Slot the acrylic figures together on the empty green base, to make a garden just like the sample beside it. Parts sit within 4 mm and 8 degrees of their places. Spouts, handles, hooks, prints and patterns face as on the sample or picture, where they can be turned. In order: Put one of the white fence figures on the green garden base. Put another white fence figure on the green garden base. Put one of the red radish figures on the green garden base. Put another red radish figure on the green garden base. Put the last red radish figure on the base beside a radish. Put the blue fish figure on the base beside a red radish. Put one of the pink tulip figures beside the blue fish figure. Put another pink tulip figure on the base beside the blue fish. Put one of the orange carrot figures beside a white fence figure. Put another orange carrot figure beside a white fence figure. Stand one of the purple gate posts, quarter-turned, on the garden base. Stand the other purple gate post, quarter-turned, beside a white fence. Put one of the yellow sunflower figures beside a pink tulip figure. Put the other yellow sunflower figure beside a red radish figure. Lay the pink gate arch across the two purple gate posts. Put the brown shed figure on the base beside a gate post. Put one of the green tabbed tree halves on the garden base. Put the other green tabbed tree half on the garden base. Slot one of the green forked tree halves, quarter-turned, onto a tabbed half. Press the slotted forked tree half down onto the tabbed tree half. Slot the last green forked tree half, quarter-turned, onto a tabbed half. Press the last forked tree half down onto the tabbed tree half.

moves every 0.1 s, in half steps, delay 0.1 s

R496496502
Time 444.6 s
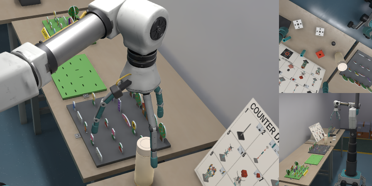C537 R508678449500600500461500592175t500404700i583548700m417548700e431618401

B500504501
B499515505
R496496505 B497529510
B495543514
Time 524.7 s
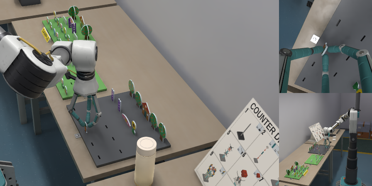C537 R469769562500600500592500540009t500489700i508506700m490505699e442660482

Rt500505500i495497500m504498500
R497496500t500500499i495496500m505497500
R497480500t500510496i487491494m512492495
R496462505t500521491i476485486m523486487
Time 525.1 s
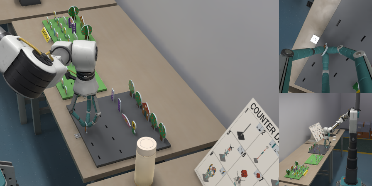C537 R469769562500600500592500540003t500490700i505504701m494504700e443660482

R491434526t500530486i466480478m533481479e511476499
R480418554t500528487m532481481
R468420586
R460432611t500527488
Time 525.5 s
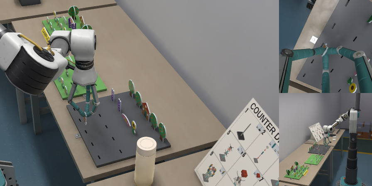C537 R467758568500600500592500540000t500493698i503504699m496503698e445658484

R454448627
R453458634
R452466638501500498500e535534609
R452472638
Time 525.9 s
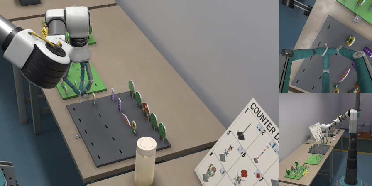C537 R460750590500600500592500540000t500493698i503504699m496503698e451664500

R451478640
R451482640
R450484641
R451488640
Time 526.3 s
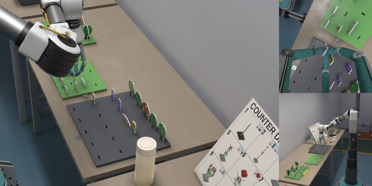C537 R453747613501600500592499540000t500493698i503504699m496503698e454670522

R451492640501500498500
R450500639e489516636
R450508639
R451518637
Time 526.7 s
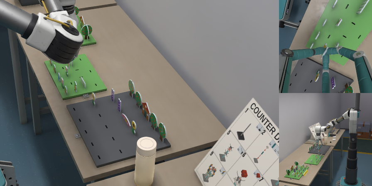C537 R446747633501600500592499540000t500493698i503504699m496503698e454673539

R453536631501500498500
R457554621
R465570596
R474578567e458522564
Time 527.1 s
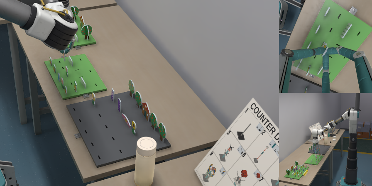C537 R439754654501600500592499540000t500493698i503504699m496503698e448676561

R484570537
R493552518
R496532505
R499514502501500498500
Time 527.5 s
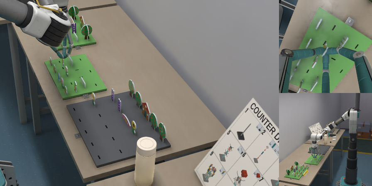C537 R437765661501600500592499540000t500493698i503504699m496503698e441680570

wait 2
R497498500
hold
R497498500503498500500
R497500497506494502500
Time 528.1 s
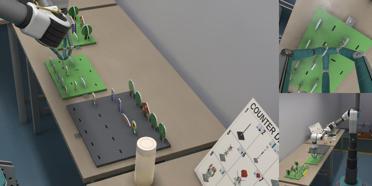C537 R437766661502600501592498540000t500493698i503504699m496503698e441680569

R497504497506494502500
R498506496
R497508500
R496510502502498501500
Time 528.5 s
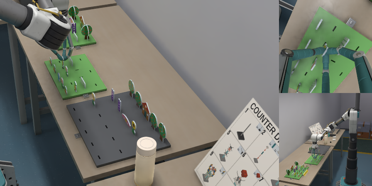C537 R437767661501600504591498542000t500493698i503504699m496503698e442681567

R496512502
R497514500
R497514500
R497516500
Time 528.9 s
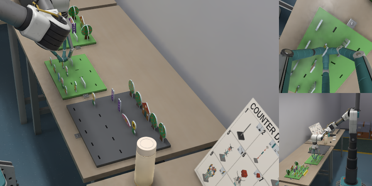C537 R437768661500600504590498543000t500493698i503504699m496503698e441681567

R497514500
hold
hold
hold
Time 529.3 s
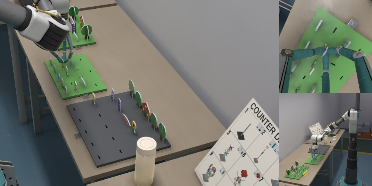C537 R437770661500600504590498543000t500493698i503504699m496503698e440682568

R500504500t500514495i483489492m517490492
R500500500t500499500i500500501m500500501
Ri501500500m499500500
R500498500t500499500i501500500m499500500
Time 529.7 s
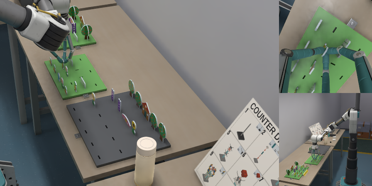C537 R437770661500600504590498543003t500491698i504505700m494504699e441682568

R498484499t500499499i501500499m499500499
R501466496t500498499i502501499m498501499
R517442483t500494500i508504499m494503500
R536430465498502499500t500493501i508503500m494503501e540468463
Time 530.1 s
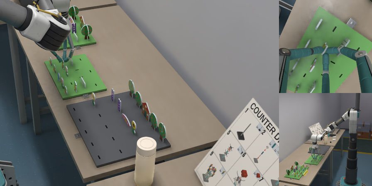C537 R437767661500600504590498543007t500489698i506506699m492505698e441681567

R562434440t500496502e548464441
R582448423t500500501e550464427
R593464411497502500500m499500500
R598474407m499500500
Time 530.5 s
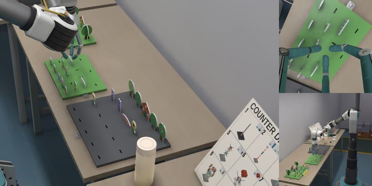C537 R450757649501600504591498542019t500484699i513508699m487508699e450675555

R598482405
R598486405497502500500
R598490405e525470421
R598494405497502500500
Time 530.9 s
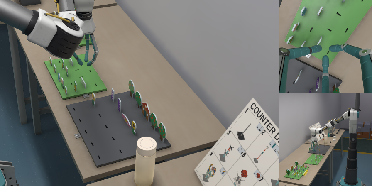C537 R464755635500600503591499541019t500484699i513508699m487508699e454672544

R601498404497502500500
R599506406
R595518408496502499500
R587532414
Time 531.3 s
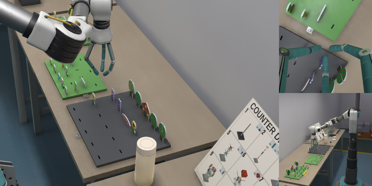C537 R483756617500600501591500540019t500484699i513508699m487508699e457668530

R565550437
R538564462e494512495
R514562483
R504550495
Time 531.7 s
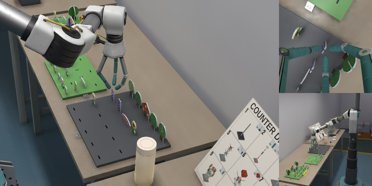C537 R491765609500600500592500540019t500484699i513508699m487508699e456669527

R498530499
hold
hold
hold
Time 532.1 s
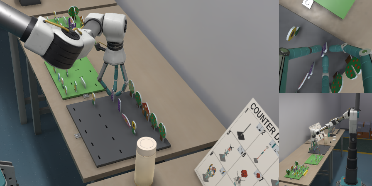C537 R492769608500600500592500540019t500484699i513508699m487508699e455670528

hold
Rt500505500i497498500m504498500
R497500500
Rt500505500i497498500m504498500
Rt500505500i497498500m504497500
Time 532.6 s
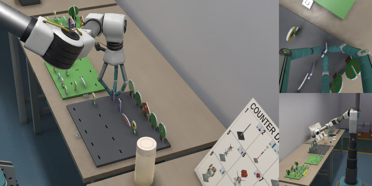C537 R492769608500600500592500540010t500489699i510506699m490506699e455670528

Rt500505500i497498500m504497500
R496496502t500499500i497498500m500499500
R496482502t500499500i496497500m499500500
R496466502500498500500i496497500
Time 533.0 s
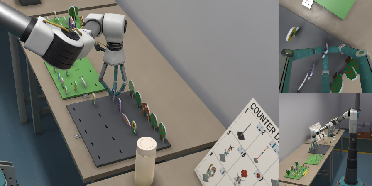C537 R491769609500600500592500540007t500490700i508505699m491505700e455670528

R491448511500490500500i496497500
R483442520500478500500t500507497i494496497m508495497
R473448532500466500500t500518492i481489490m521488490
R464460542500458500500t500527488i470482483m531482483
